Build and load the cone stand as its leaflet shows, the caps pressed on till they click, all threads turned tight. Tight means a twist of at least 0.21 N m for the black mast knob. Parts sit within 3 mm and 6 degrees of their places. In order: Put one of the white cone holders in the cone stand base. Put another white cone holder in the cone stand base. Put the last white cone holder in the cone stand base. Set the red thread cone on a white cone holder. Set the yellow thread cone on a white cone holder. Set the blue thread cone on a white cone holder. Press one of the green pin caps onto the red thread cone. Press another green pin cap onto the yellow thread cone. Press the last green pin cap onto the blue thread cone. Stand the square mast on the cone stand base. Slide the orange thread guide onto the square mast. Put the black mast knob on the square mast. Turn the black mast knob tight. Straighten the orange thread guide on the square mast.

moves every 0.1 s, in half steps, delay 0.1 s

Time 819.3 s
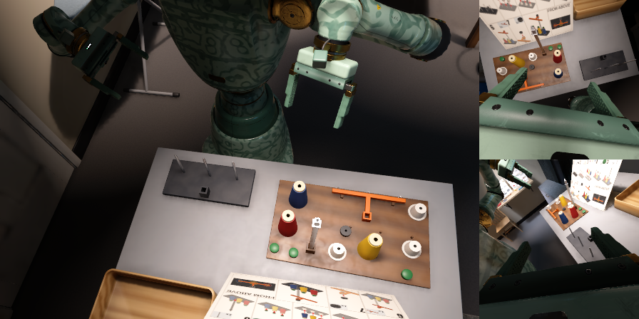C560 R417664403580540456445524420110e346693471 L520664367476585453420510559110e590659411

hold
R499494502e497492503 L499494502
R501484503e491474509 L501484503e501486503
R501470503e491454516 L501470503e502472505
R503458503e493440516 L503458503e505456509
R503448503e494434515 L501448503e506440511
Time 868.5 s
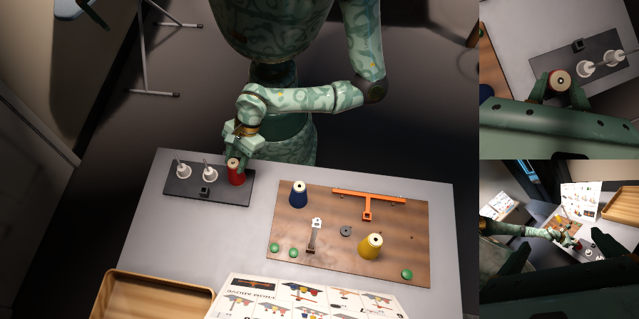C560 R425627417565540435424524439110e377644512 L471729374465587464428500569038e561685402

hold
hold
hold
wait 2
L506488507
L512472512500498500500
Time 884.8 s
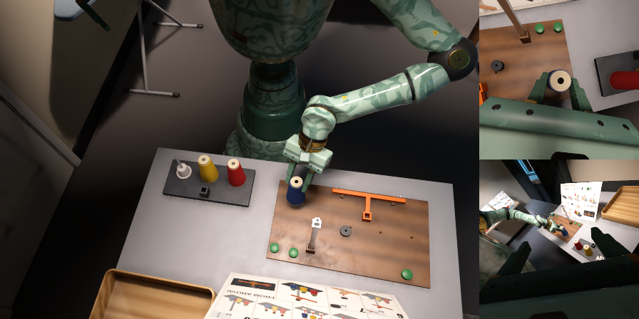C560 R425627417565540435424524439110e377644512 L512724356471586459418500557039e595652390

L424422493500510500500
L422422494500510500500
L422424494502510501500
L418428497501510503500
L411438502499510502500
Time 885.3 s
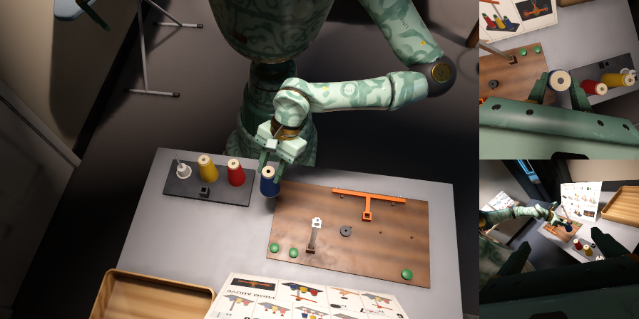C560 R425627417565540435424524439110e377644512 L493704354468587462423500564039e582657382

L404450510500512500500
L400466519500512500500
L396482526499510502500
L397494535499510502500e396532502
L399502540499510502500e399530510
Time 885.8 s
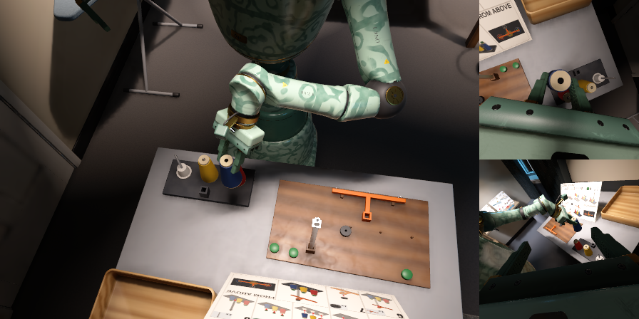C560 R425627417565540435424524439110e377644512 L468693357465587465430500571039e558665376

L405508547499510502500e406524515
L408512555499510502500e410520519
L411518561500510500500e416518526
L417522564500510500500
L424522563499508502500
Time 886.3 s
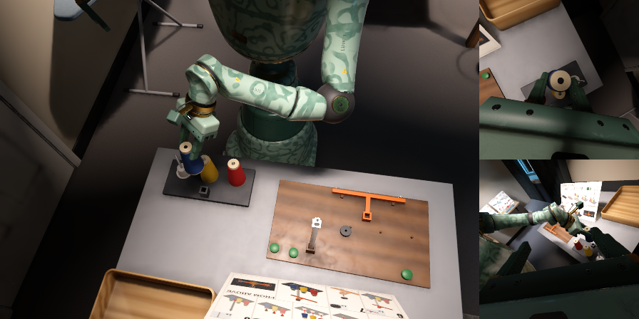C560 R425627417565540435424524439110e377644512 L443696370462587468437500577039e533671381

L435520557499506502500
L454514541499506502500
L471508526
L488504512
hold
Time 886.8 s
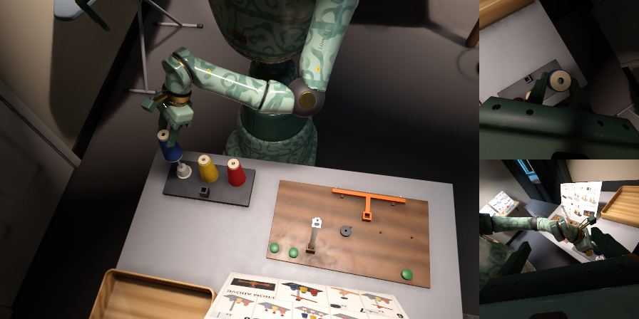C560 R425627417565540435424524439110e377644512 L428700382460586470441501581039e519672387

hold
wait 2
L503498503
L506500507
L504510506
L503524503
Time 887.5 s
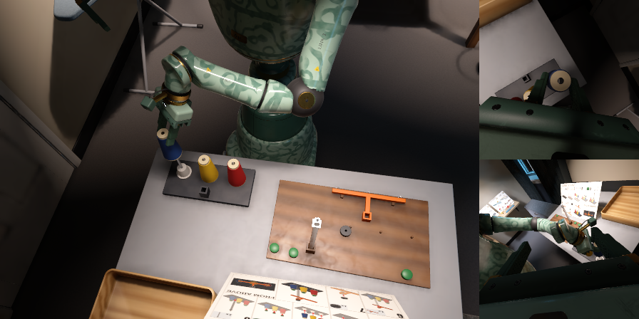C560 R425627417565540435424524439110e377644512 L428700383459586470441500581039e519673387

L502538501
L502550501
L502562501
L503568499500500500500
L503564499
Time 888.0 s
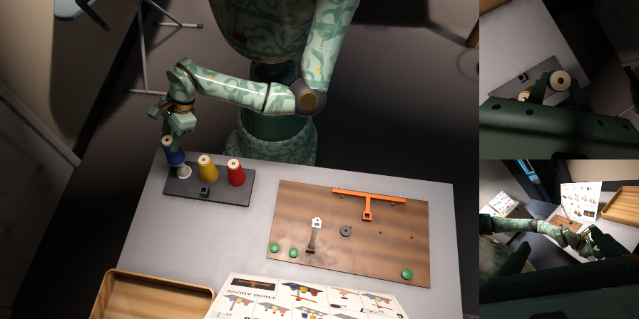C560 R425627417565540435424524439110e377644512 L428711383459586470441500581039e521675389

L502554501e507514514
L502540501e505512513
L502530501
L502526501
L501526503
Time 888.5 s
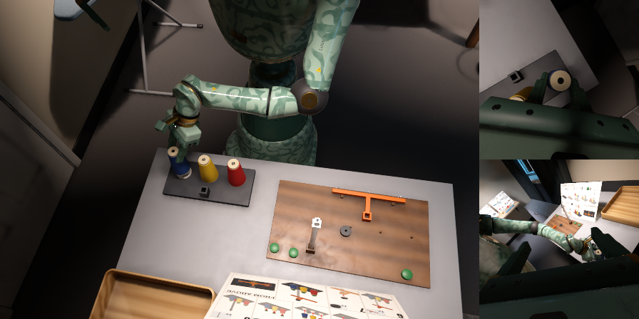C560 R425627417565540435424524439110e377644512 L429724383460586470441500581039e523678392

L502524501
L502520501
hold
L499502502500500500516
hold
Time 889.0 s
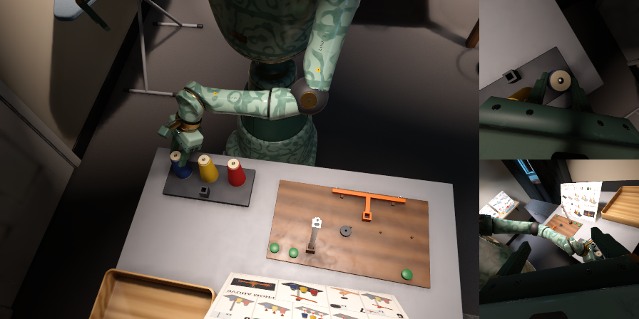C560 R425627417565540435424524439110e377644512 L429730383459586470441500581039e523678393

hold
hold
hold
hold
L507488505
L514474508500496500500
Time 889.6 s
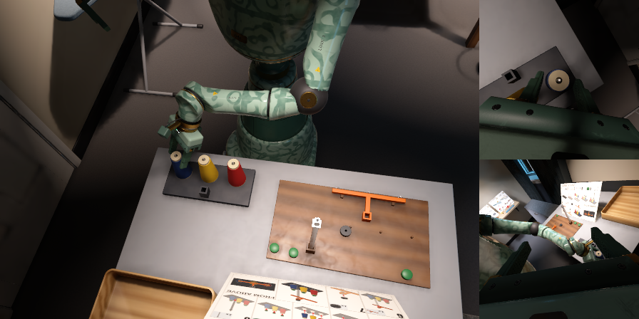C560 R425627417565540435424524439110e377644512 L429730383460586470441500581055e523679393

L530452511500492500500
L547436508500488500500
L568436489500480500500
L585446466500472500497
L595456448500468500500
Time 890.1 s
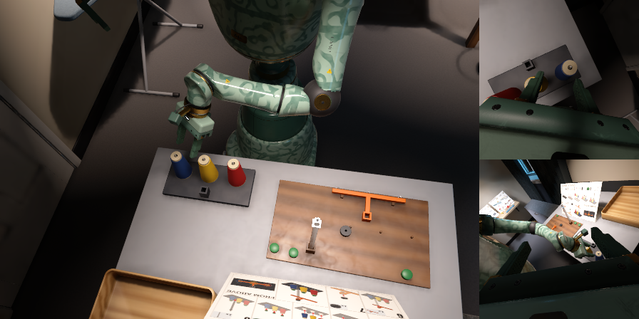C560 R425627417565540435424524439110e377644512 L441717383463586466432500574055e530679391

L598462443501468498500e566498490
L598464441499468497500e565496492
L598466441499468497500
L600468442498468499500
L601470440500466500500
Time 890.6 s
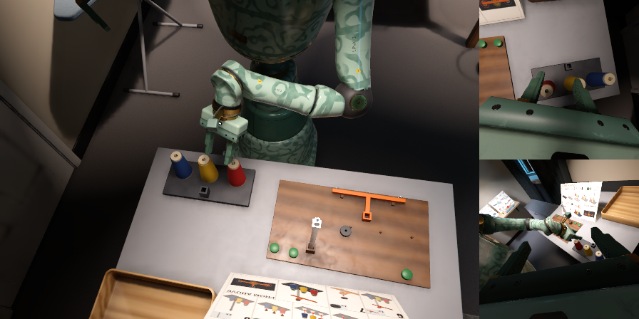C560 R425627417565540435424524439110e377644512 L465707368474586457415500552052e548678388

L601474440501466498500
L602478438501468498497
L604484439499468497500e574468496
L606488440498468499500e574464500
L605492441500468500500e574458500
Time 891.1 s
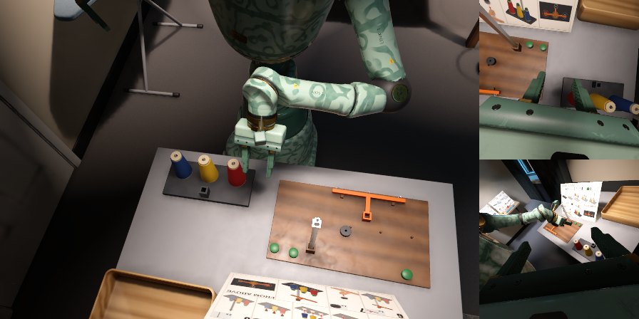C560 R425627417565540435424524439110e377644512 L491701353487587452403500526049e567671385

L605496441500468500500
L605498441501468498500
L605500441499468497496
L604506443498468499500e554450506
L603514445500468500500e548456510
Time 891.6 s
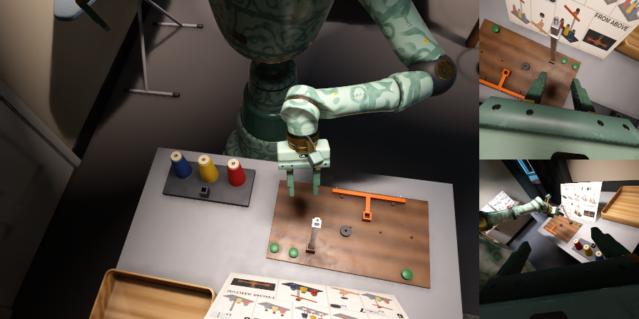C560 R425627417565540435424524439110e377644512 L518701337501587450400500498045e585658385

L600522446500468500500
L599530445500468500500
L597538449498468499500
L594546452499468497500
L591552453500468500500
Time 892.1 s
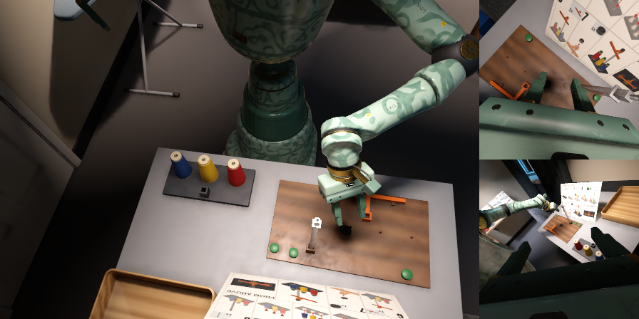C560 R425627417565540435424524439110e377644512 L543709323515587452405500470045e595648387

L588558454500468500500
L588560456500470500500
L585560457498470499500
L585560457498470499500
L582560458500470500500
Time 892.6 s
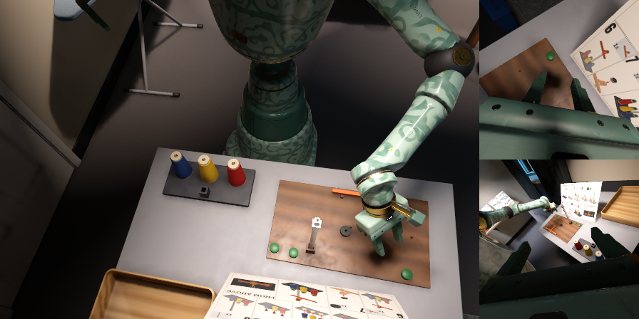C560 R425627417565540435424524439110e377644512 L566724310528587459417500444045e593653388

L571562464501472498500
L556564472499476497500
L531554485498484499500
L509538495
L498518499
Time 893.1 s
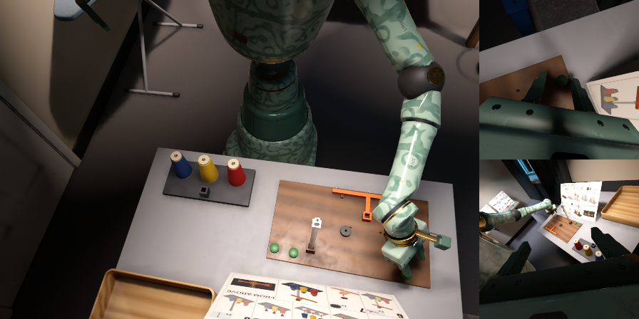C560 R425627417565540435424524439110e377644512 L581739302536587466431500428045e581662385

L497506501
L497500501500500500500
hold
L498502499
L499508493
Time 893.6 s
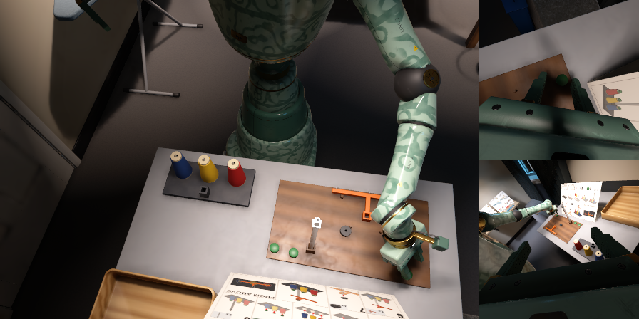C560 R425627417565540435424524439110e377644512 L581741302536587465430500428045e579663385

L495514487
L495528487
L495538491
L498534495
L498524499
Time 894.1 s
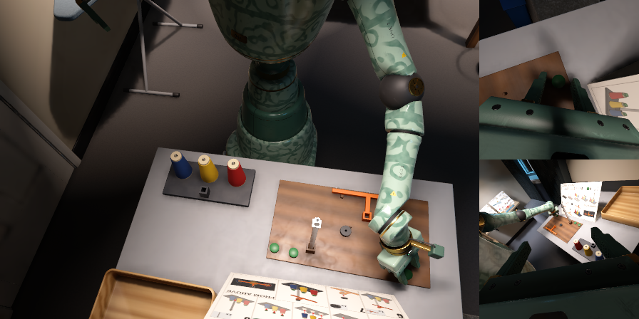C560 R425627417565540435424524439110e377644512 L580748300536587466431500428045e571666382

hold
hold
L500500500
L500500500500500500460
L500500500500500500460
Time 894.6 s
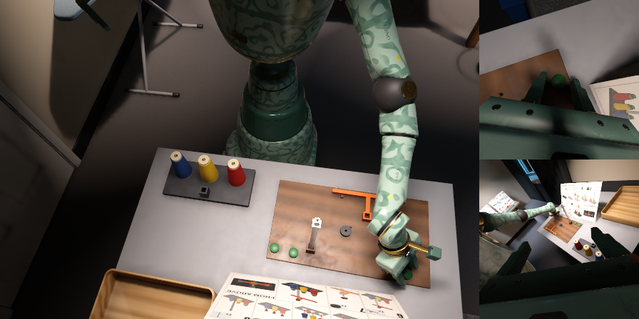C560 R425627417565540435424524439110e377644512 L580750300536587465430500428042e567666381

L502500501500500500473
hold
hold
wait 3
L500488500
L497474503500502500500
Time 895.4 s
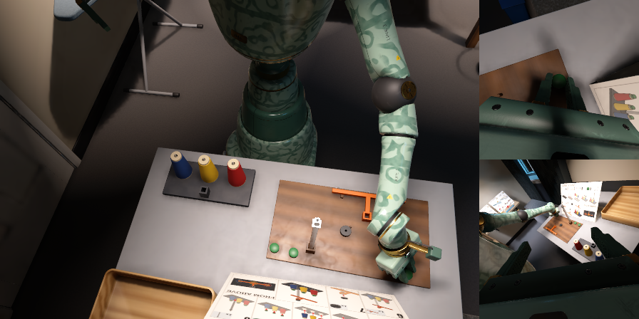C560 R425627417565540435424524439110e377644512 L580750300536587465430500428025e567666381

L482460512500510500500
L463454523500520500500
L439460539500528500500
L421472550502534501500
L413480558502538501500e544492528
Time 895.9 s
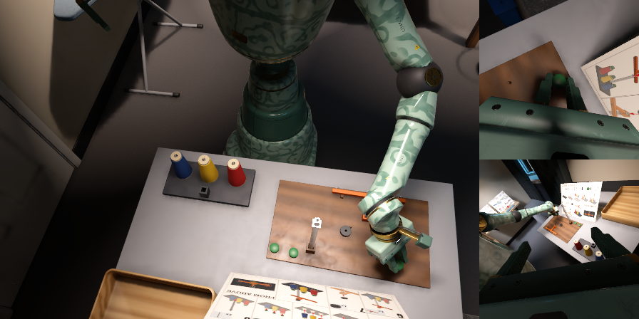C560 R425627417565540435424524439110e377644512 L571740306531586460420500440025e581664387

L410480559502538501500
L410480559500538500500
L410482559500538500500
L411482561502538501500
L411480563502538501500
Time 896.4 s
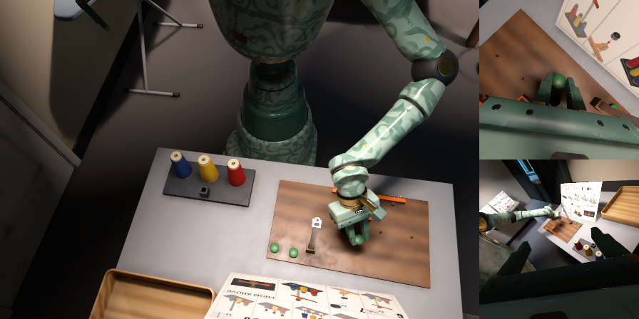C560 R425627417565540435424524439110e377644512 L548735321516586452405500470025e589661392

L411480563502538501500
L410480565502538501500
L409480567502538501500e492516508
L409480567500540500500
L412482566500538500500
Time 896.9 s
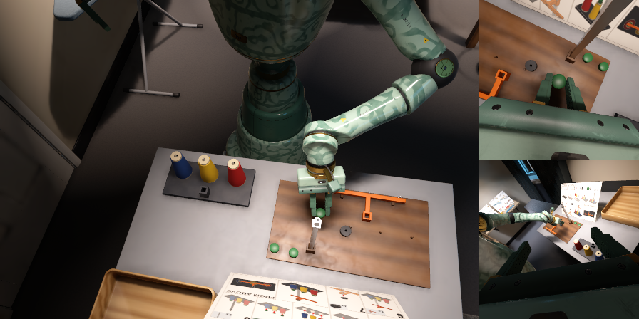C560 R425627417565540435424524439110e377644512 L525730338499587450400500503025e590662393

L412480566500538500500
L411480568502538501500
L409480567502536501500
L410480569502536501500
L410478569502536501500
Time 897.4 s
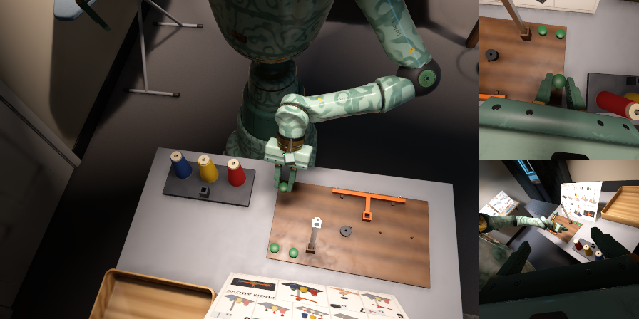C560 R425627417565540435424524439110e377644512 L502724356483587453407501536025e583669393

L410478569500536500500e449538506
L410480569500536500500e444538508
L414480565501534503500e443532505
L425482556501530503500
L445488541500522500500
